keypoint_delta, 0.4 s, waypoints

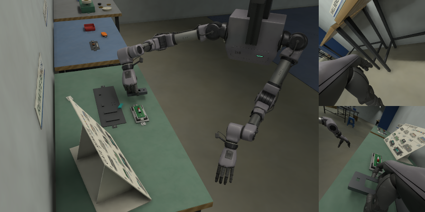R -126 839 1345, 18 98 4, 9 2 -100, 24, tips 15 20 108, 23 74 109, 5 44 63, -12 41 57, -28 39 52. L 316 1077 978, 0 100 0, 40 0 92, 96, tips 15 12 123, 26 -105 124, 5 -106 125, -16 -106 122, -40 -102 103. Base. Camera 1673, 0 57 82, 100 0 0

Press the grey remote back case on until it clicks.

R519480455492504454470499486t501504499i500495499m500500499r500501499l500501499 L500500499 B500500500
